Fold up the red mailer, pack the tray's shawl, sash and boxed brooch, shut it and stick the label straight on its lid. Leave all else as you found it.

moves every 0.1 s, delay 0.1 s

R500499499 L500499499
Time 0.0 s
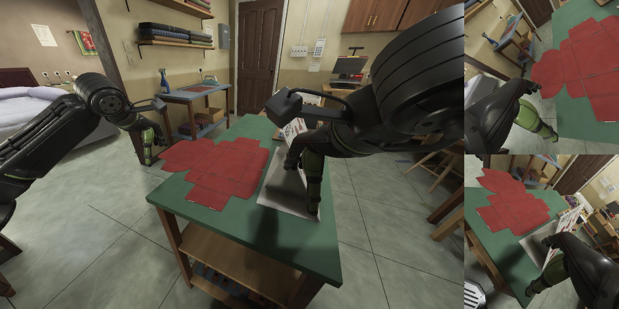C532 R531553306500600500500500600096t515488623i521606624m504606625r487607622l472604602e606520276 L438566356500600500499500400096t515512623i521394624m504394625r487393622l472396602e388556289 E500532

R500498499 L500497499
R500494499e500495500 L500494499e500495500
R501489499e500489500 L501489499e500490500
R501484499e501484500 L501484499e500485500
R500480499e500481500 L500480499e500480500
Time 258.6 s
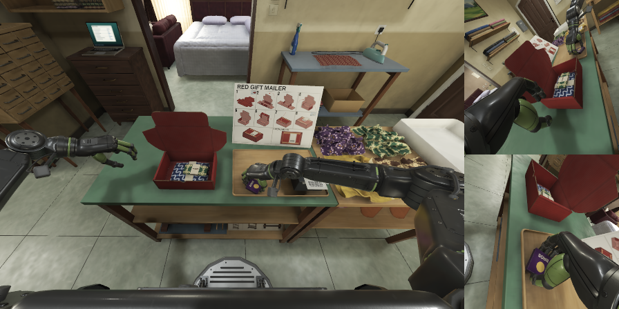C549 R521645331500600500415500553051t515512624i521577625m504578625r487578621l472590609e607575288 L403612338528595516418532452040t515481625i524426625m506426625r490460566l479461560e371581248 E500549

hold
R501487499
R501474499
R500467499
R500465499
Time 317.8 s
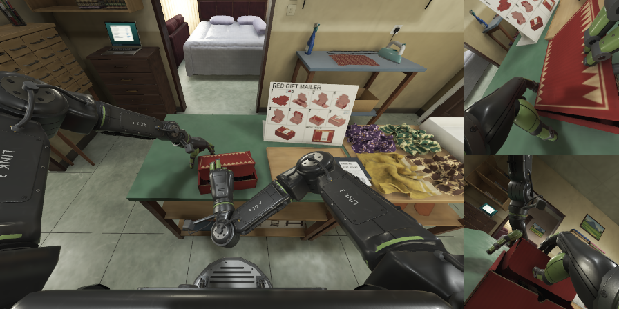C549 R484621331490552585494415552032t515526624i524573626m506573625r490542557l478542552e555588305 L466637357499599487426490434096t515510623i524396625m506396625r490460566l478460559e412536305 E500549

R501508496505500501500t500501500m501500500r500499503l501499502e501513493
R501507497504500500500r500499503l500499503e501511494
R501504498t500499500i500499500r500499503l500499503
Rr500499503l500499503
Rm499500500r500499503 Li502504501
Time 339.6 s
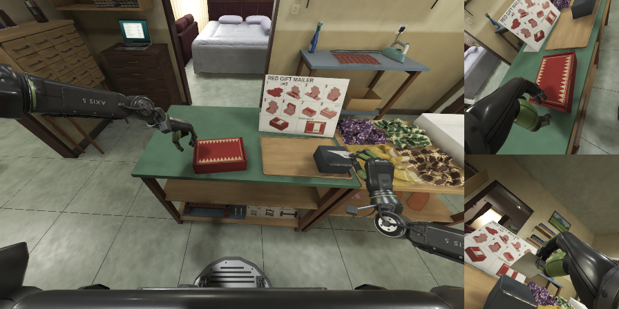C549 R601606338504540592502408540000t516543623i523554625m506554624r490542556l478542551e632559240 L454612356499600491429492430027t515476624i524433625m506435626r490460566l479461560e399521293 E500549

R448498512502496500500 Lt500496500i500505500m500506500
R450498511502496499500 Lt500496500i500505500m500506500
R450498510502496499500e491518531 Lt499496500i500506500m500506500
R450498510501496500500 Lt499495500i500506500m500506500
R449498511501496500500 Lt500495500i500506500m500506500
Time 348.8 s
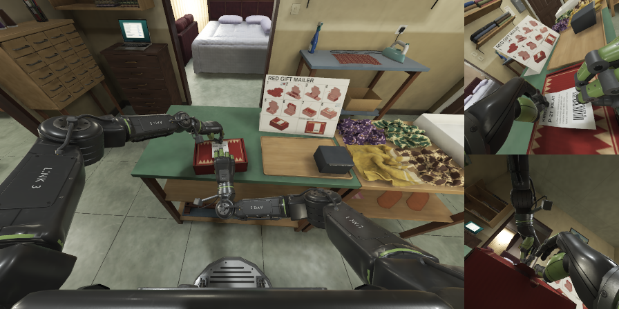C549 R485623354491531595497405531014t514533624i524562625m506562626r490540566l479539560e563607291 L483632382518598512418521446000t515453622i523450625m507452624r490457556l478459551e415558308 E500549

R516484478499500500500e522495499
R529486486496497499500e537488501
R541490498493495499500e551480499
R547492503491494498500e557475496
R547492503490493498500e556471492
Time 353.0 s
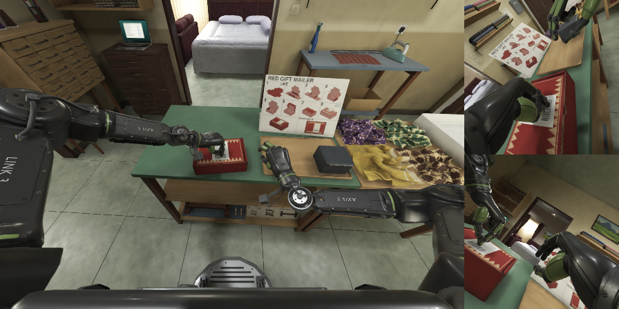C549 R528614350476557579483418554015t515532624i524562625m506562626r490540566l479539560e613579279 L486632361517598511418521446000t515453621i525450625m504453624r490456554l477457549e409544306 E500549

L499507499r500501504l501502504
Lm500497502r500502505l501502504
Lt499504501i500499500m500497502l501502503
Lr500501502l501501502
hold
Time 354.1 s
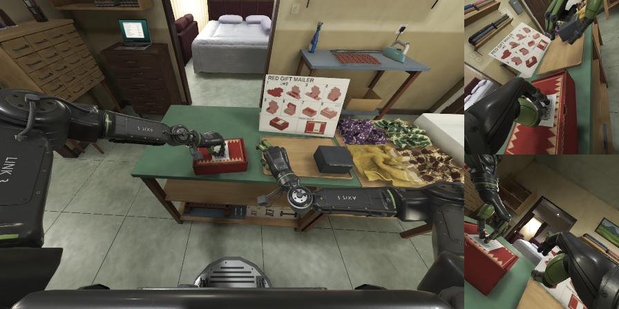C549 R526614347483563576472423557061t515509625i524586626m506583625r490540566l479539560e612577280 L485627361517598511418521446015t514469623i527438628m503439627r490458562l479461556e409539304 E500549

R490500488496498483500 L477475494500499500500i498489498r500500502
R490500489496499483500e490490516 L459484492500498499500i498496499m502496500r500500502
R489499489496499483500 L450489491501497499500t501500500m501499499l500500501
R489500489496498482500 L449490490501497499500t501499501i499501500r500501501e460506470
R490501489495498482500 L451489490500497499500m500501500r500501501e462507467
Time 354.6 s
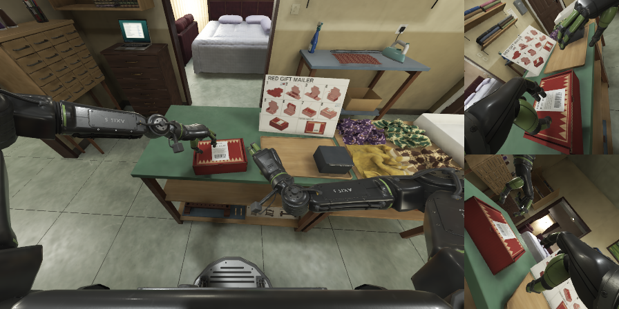C549 R522615341502571571448440561090t515494624i524599625m506599625r490540566l479539560e607573288 L468617358518598513420522444042t515482623i525424626m505425626r490458564l478461559e392535292 E500549

R490501489495498483500 L451488490500497499500m501501500r500501501e465509466
R491500489496498483500 L451489490500497500500i499501499r500501501e469511466
R491500489496498483500 L451489490501497500500e470516463
R491501489496499483500 L452489490500497499500e473519462
R491501489496499483500 L455490491500497499500e479516466
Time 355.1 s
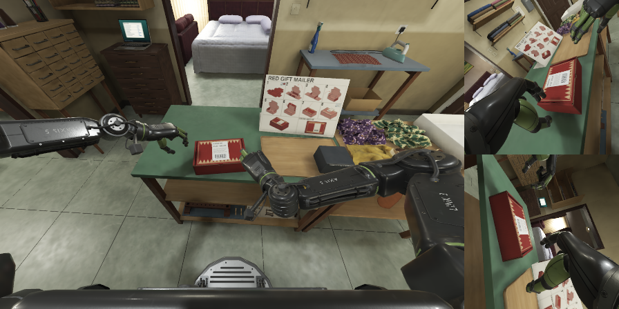C549 R517616336523572565430466563090t515494624i524599625m506599625r490540566l479539560e596569299 L441611353519597515424524440040t515481624i524426625m506425626r490460566l478461559e375542272 E500549

R491501489496498483500 L472494494500498500500
R491501489496498483500 L491496498
R492501490496499483500 L501498500
R493501490496499484500
R495500493497499490500
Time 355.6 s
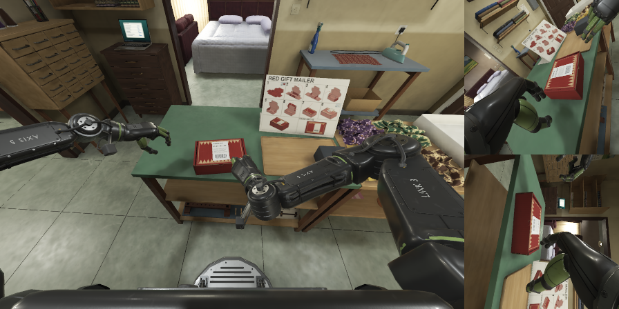C549 R513617330544566561422494562090t515494624i524599625m506599625r490540566l479539560e582567307 L431609352519597515426524438040t515481624i524426625m506425626r490460566l478461559e372544267 E500549

hold
hold
hold
hold
hold
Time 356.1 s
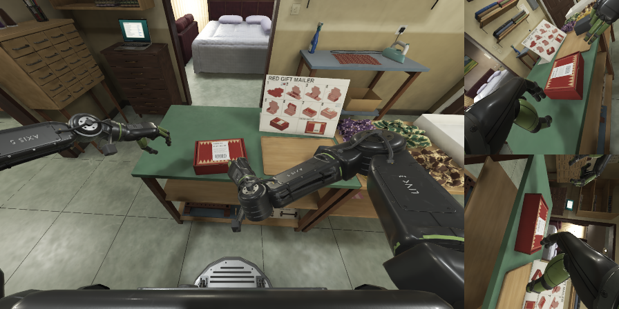C549 R512617329548564560421500562090t515494624i524599625m506599625r490540566l479539560e580566308 L431609352519597515426524438040t515481624i524426625m506425626r490460566l478461559e372544267 E500549

hold
R501500499
hold
R502499499
hold
hold
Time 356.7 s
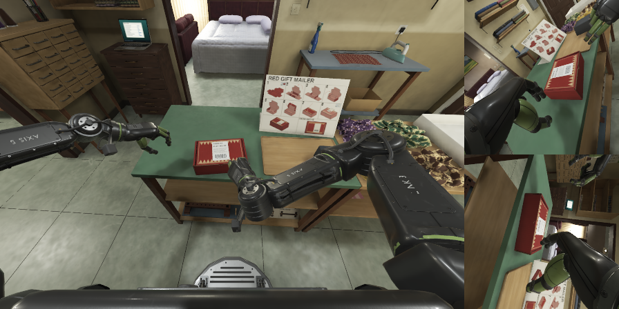C549 R513617329548564560421500562090t515494624i524599625m506599625r490540566l479539560e580567307 L431610352519597515426524438040t515481624i524426625m506425626r490460566l478461559e372544267 E500549

B500498502
B501494510
B502488521
B504482533
B506475543
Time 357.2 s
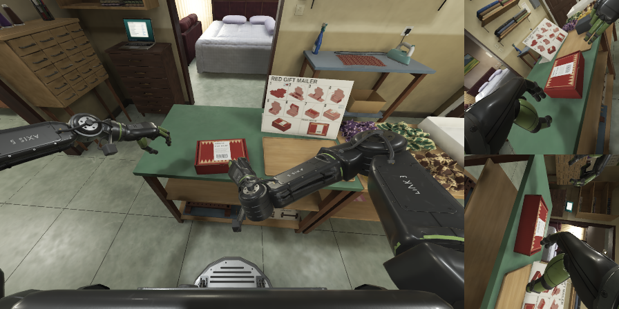C549 R513617329548564560421500562090t515494624i524599625m506599625r490540566l479539560e582566309 L432610352519597515426524438040t515481624i524426625m506425626r490460566l478461559e374544265 E500549

B507470553
B508465560
B510462567
B511459573
B511457576
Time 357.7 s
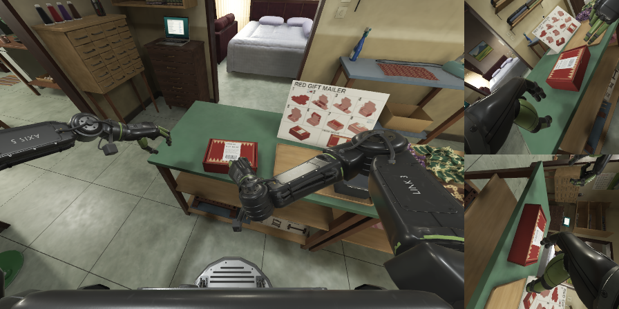C549 R513617330547564560421500562090t515494624i524599625m506599625r490540566l479539560e581566310 L431609352519597515426524438040t515481624i524426625m506425626r490460566l478461559e373544264 E500549

B511455579
B512456579
B512456578
B511457575
B510460571
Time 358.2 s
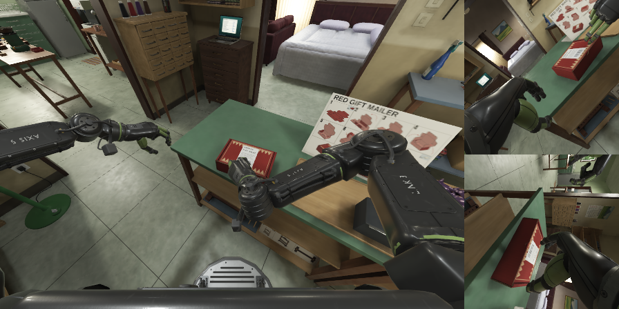C549 R512617330547564560421500562090t515494624i524599625m506599625r490540566l479539560e580567310 L431609352519597515426524438040t515481624i524426625m506425626r490460566l478461559e373544264 E500549

B509464565
B508467558
B507472550
B505478539
B504483530
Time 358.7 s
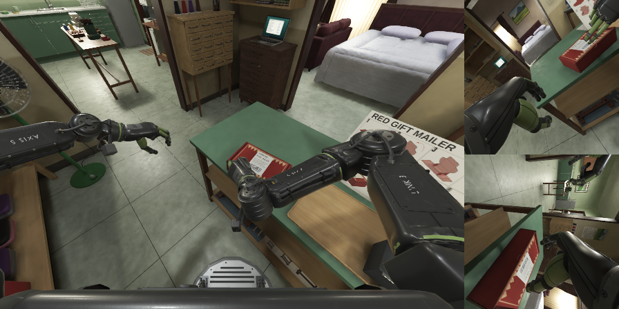C549 R512617329547564560421500562090t515494624i524599625m506599625r490540566l479539560e579567309 L431609352518597515426524438040t515481624i524426625m506425626r490460566l478461559e372544265 E500549

B502489518
B501496508
hold
hold
hold
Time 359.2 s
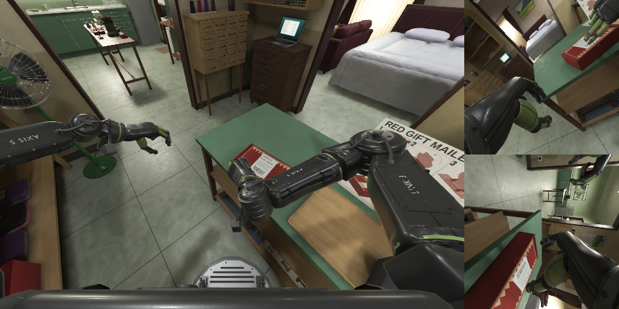C549 R512617329547564560421500562090t515494624i524599625m506599625r490540566l479539560e580567307 L431609352519597515426524438040t515481624i524426625m506425626r490460566l478461559e372544267 E500549

hold
hold
hold
hold
hold
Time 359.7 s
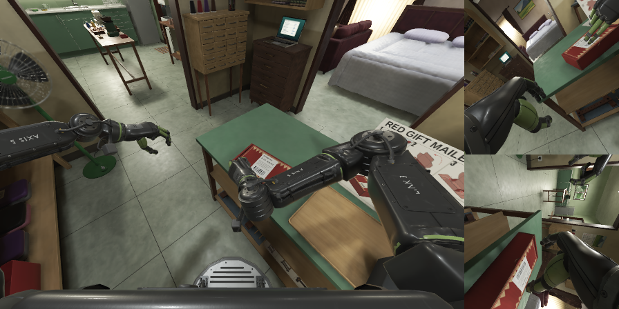C549 R513617329547564560421500562090t515494624i524599625m506599625r490540566l479539560e580567307 L431609352519597515426524438040t515481624i524426625m506425626r490460566l478461559e372544267 E500549

R500515497
R501530494
R501537493
R501537494e493521496
R502538497e495518496
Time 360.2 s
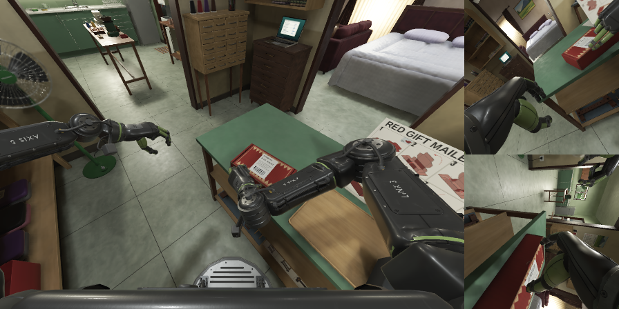C549 R512630327548564560422500562090t515494624i524599625m506599625r490540566l479539560e578576306 L431610352519597515426524438040t515481624i524426625m506425626r490460566l478461559e372544267 E500549

R504534501e498516495
R504521502
hold
hold
hold
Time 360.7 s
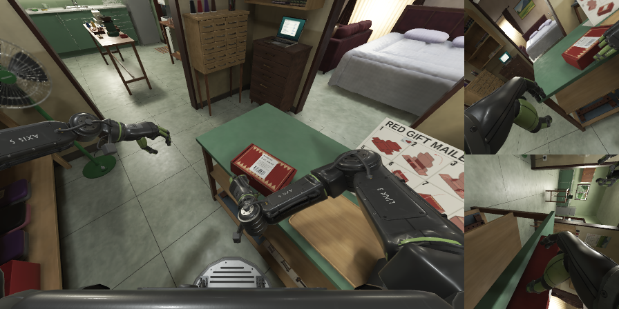C549 R513641328547564560421500562090t515494624i524599625m506599625r490540566l479539560e578580304 L431609352519597515426524438040t515481624i524426625m506425626r490460566l478461559e372544267 E500549

R501499499
R502499500
R506500505
R511501511500501500500
R516500516500502500500
R520499519500503501500
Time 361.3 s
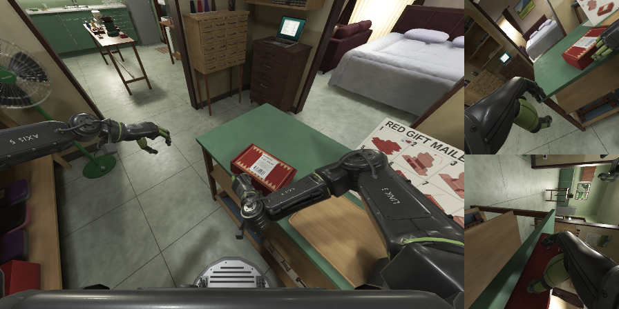C549 R517642332548564559422501563090t516494624i524599625m507599625r490540566l479539560e582578304 L431609352519597515426524438040t515481624i524426625m506425626r490460566l478461559e372544267 E500549

R521499521501504501500e515490497
R521499521501504500500e511490498
R521499522500504500500
R522499522500504500500
R522499522500504500500m499500501
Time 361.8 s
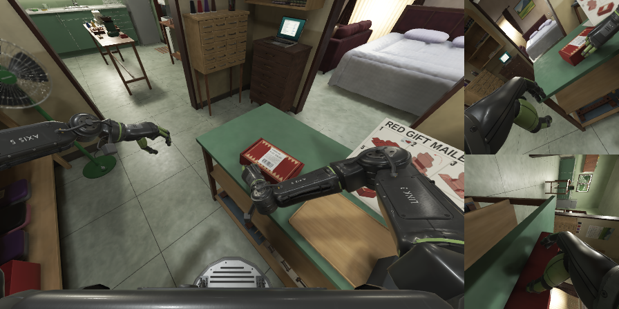C549 R528642344552564556427500568090t516494624i524599625m507600625r490540566l479539560e589574302 L431609352519597515426524438040t515481624i524426625m506425626r490460566l478461559e372544267 E500549

R522499523500504500500
R522498523500504500500e508491498
R523498523500504500500t499500500e509492497
R526499523m499499500e512492495
R529499524e515491493
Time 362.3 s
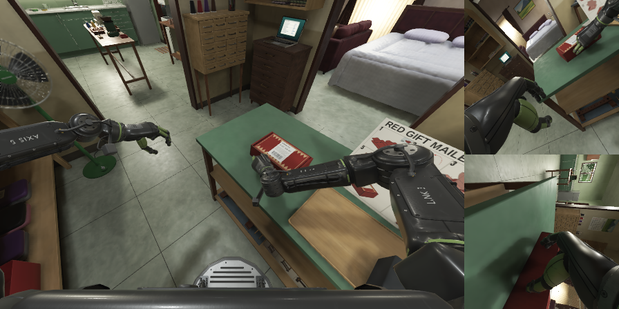C549 R540642357556564552431501573090t516494624i524599625m506600626r490540566l479539560e595570299 L431610352519597515426524438040t515481624i524426625m506425626r490460566l478461559e372544267 E500549

R531499525501500501500e514491493
R531499526
R531499526
R529499524
R524499519
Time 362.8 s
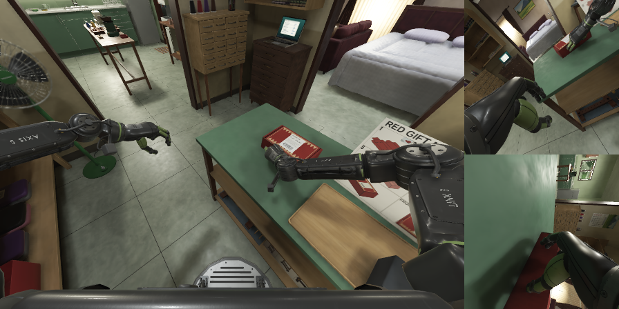C549 R556642371556564553431500573090t515494624i524599625m506599626r490540566l479539560e601566296 L431609352519597515426524438040t515481624i524426625m506425626r490460566l478461559e372544267 E500549

R518498515m500500499
R515498512t499501501
R514499511
R509499506
Rt499501500m501500500
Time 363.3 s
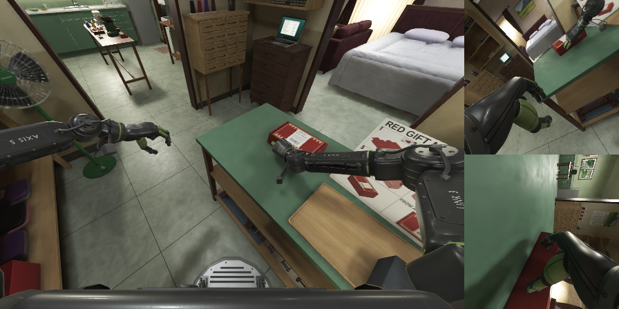C549 R563642377556564553431500573090t515494625i524599625m506599625r490540566l479539560e603566295 L431609352519597515426524438040t515481624i524426625m506425626r490460566l478461559e372544267 E500549

Rt500499500i500499500
Rt500503501i500497501m500497501r500500499l500500499
Rt500500499i500501500m500500501r499500500l500499500
Ri500501500r499500500
hold
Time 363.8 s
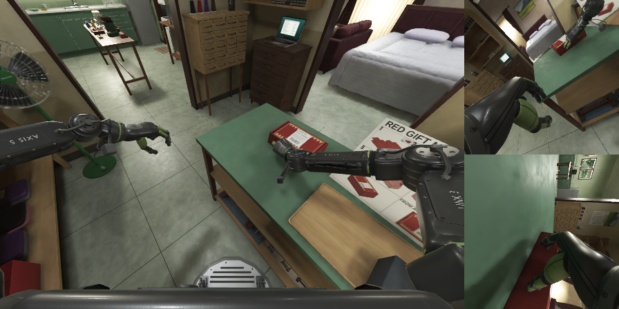C549 R563642377556564553431500573088t515496625i524599626m507599626r490540566l478539560e603566295 L431609352519597515426524438040t515481624i524426625m506425626r490460566l478461559e372544267 E500549

R500499499r501500500
Rl500501500
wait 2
R493493492e498493503
R486485487e499489503
R485472487
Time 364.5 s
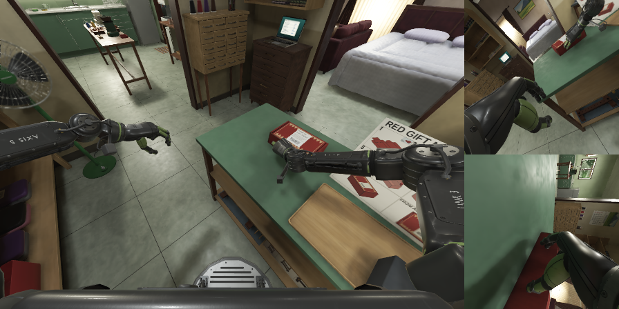C549 R561640375555564553431500573090t515494624i524599626m507599626r491540566l478539560e602563295 L431609352519597515426524438040t515481624i524426625m506425626r490460566l478461559e372544266 E500549

R490461490
R492454492
R493457493e503476499
R495474495
R499491498
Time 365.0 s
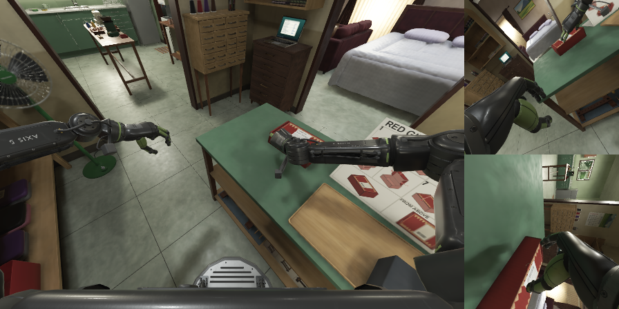C549 R555620371555564553431499573090t515494624i524599626m507599626r491540566l478539560e605552294 L431609352519597515426524438040t515481624i524426625m506425626r490460566l478461559e372544267 E500549

R501499499
hold
hold
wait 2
R501499499
hold
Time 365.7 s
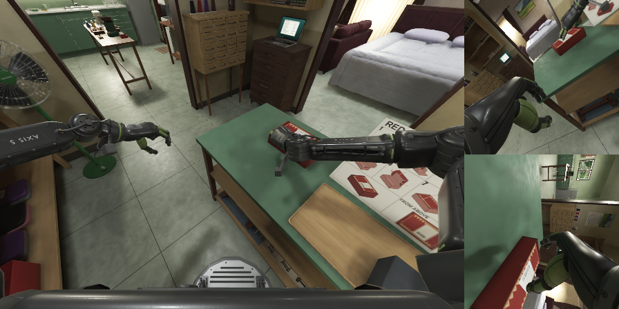C549 R556619371556564553431500573090t515494624i524599626m507599626r491540566l478539560e606552294 L431609352519597515426524438040t515481624i524426625m506425626r490460566l478461559e372544267 E500549

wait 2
Rt500499501i500501500m500501500r500500501
Rt500497500i499503500m499503500r499498513l501498505
Rt500496499i498505499m498505500r498512541l501500526
Rt500495499i498505499m498506500r497544553l497525546
Ri498503499r498561539l493555539
Rr499548514l493558516
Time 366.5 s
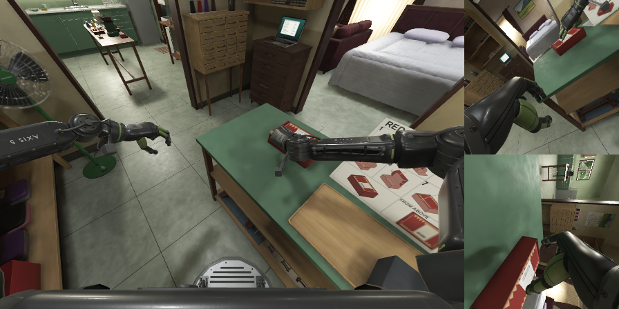C549 R556619371556564553431500573096t515489623i522604625m505605626r488565618l478550600e606552294 L431609352519597515426524438040t515481624i524426625m506425626r490460566l478461559e372544267 E500549

Rr500523500l496540495
Rr500513498l500514495
Rr500508499l500506497 E498499
E481496
Rl500503499 E451490
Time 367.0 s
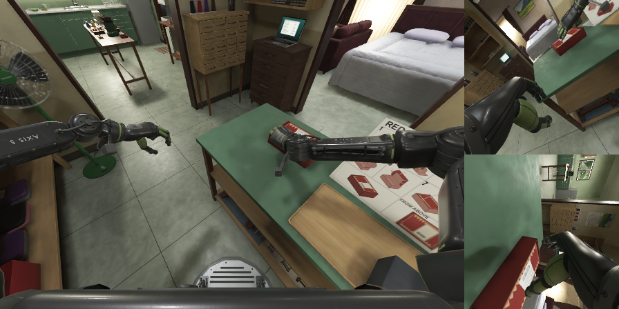C549 R555619371555564553431500572096t515488623i521606624m505606626r487606622l472602604e605552294 L430610351518597515426524437040t515481624i524426625m506425626r490460566l478461559e372544266 E500549

Rl500502499 E418483
E395478
E390477
E406480
E439487
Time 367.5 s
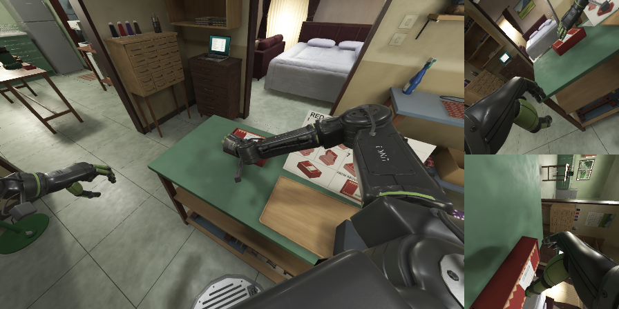C543 R487621380526564572406500534096t515488623i521606624m505606626r487607622l472603603e566554334 L384612308510597522461524411040t515481624i524426625m506425626r490460566l478461559e369546205 E474543

hold
hold
hold
hold
hold
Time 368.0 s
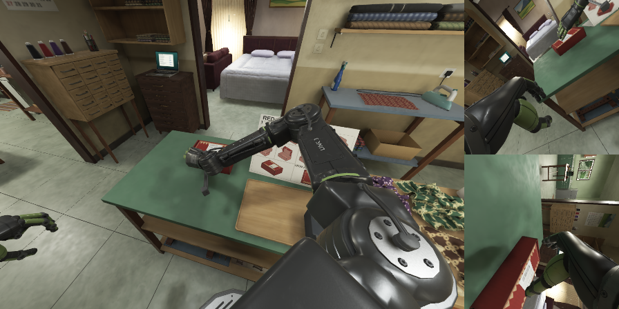C541 R463622376515564575402500519096t515488623i521606624m505606626r487607622l472603603e549555343 L373612289506597523475524406040t515481624i524426625m506425626r490460566l478461559e374547185 E465541

hold
R519485500498506504500t500508501i500496501m499496499r500495500l500496502
R538471500495512507500t500516501i500488501m499489499r500488500l500490505
R546464499494515508500t500515501i500486501m500489500l500490505
R546465499495515509500t500513500i500489500m500487500r500489500l500489503
R544466500495515509500t500513500i500489500m500488500r500489500l500489502e540488485
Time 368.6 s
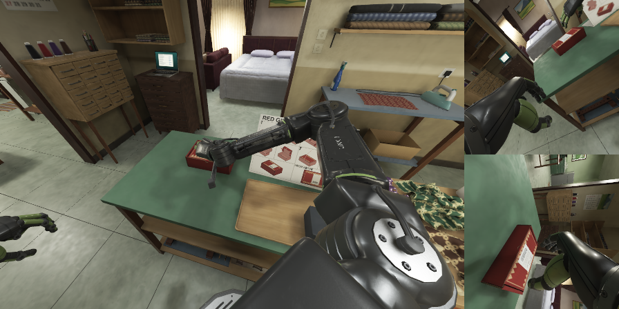C541 R481609376521572567408490539072t515505624i521591626m504593625r487594622l473591609e566551339 L373612289506597523475524406040t515481624i524426625m506425626r490460566l478461559e374547185 E465541

R543466500494515508500t500514500i500489500m500488500r500489500l500487501
R544465499494516508500t500506500i500489500m500488500r500489500l500495500
R545465500494516508500t500503500i500496500m500495500r500490500l500496500
R545466500494515508500t500502500i500495500m500495500r500495500
R545466500495515508500t500498500i500499500m500499500r500496500l500498500
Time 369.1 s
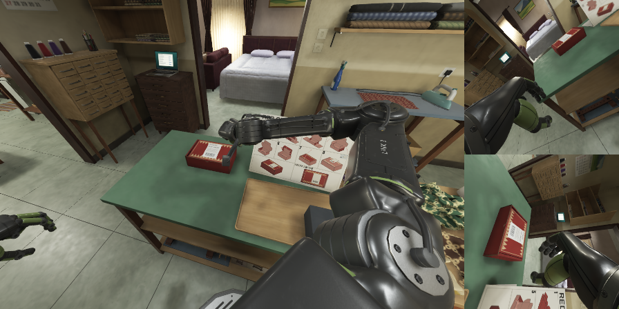C541 R505590376525582552425483564047t515516624i521578626m504579625r488578622l472579609e588548327 L372611289506597523475524406040t515481624i524426625m506425626r490460566l478461559e374547185 E465541

R544466500495515508500t500507499i500495499m500497499
R544466500495515508500t500502500i500498500m500498500e525504478
R544465500494515508500t500508499i500495499m500498500
R543468501494515508500t500499500i500501500m500501500
R539478505495515508500m500500501
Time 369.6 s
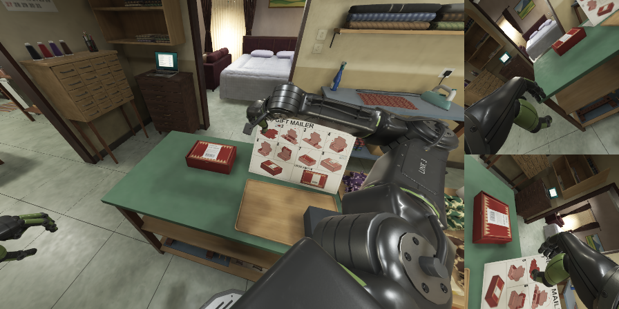C541 R528574376524590536449480584038t515522624i521573625m504576625r488576622l472578609e601552315 L372612289506597523476524406040t515481624i524426625m506425626r490460566l478461559e373547185 E465541

R535487511495514508500
R533493514495514507500m500499500
R532493514495514507500
R532493513495514508500
R532492513495514508500
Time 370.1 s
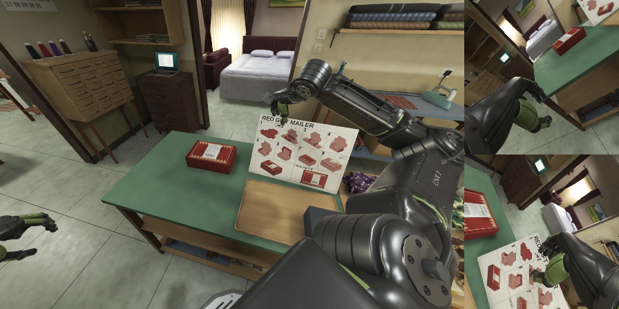C541 R546569382517596521476484596041t515519624i521576625m504575625r488576622l472578609e604555311 L372612289506597523475524406040t515481624i524426625m506425626r490460566l478461559e373547185 E465541

R533492513495515507500
R533493513496515507500
R532493513496514508500
R533493513495514508500
R532493513495514508500
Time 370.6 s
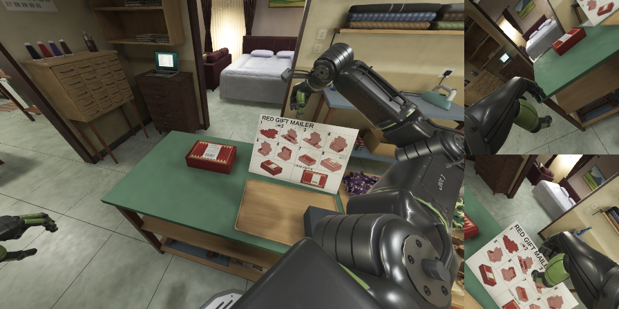C541 R563566389506599508504492600041t515519624i521576625m504575625r488576622l472578609e605555310 L372612289506597523475524406040t515481624i524426625m506425626r490460566l478461559e373547185 E465541

R532494514495514507500
R531499519494512505500
R529504524493510502500
R527507527493510501500
R526509527493509501500
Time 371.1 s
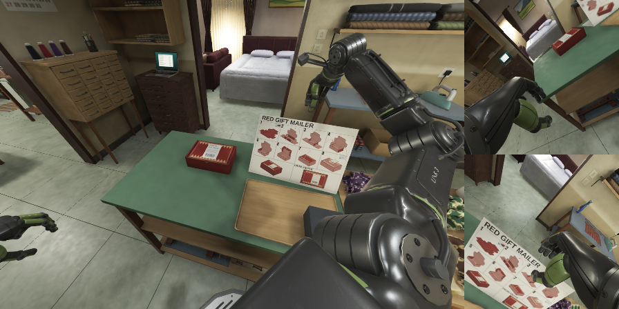C541 R579567401498600495526506596041t515519624i521576625m504575625r488576622l472578609e600551316 L372612289506597523475524406040t515481624i524426625m506425626r490460566l478461559e373547185 E465541

R519518526492505502500e481485518
R512525523492502502500
R506516513495501501500
R501506503
hold
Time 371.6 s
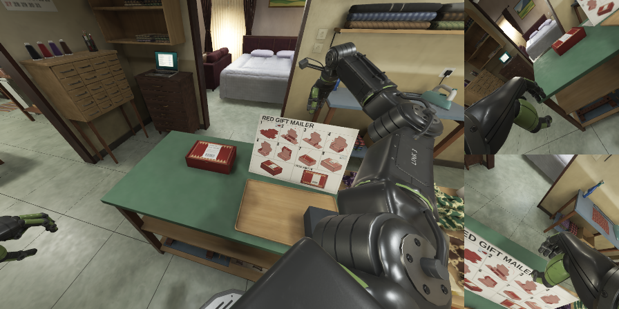C542 R585576410494598483531518593041t515519624i521576625m504575625r488576622l472578609e592546322 L372612289506597523475524406040t515481624i524426625m506425626r490460566l478461559e373547185 E465541

hold
hold
hold
R498499499
hold
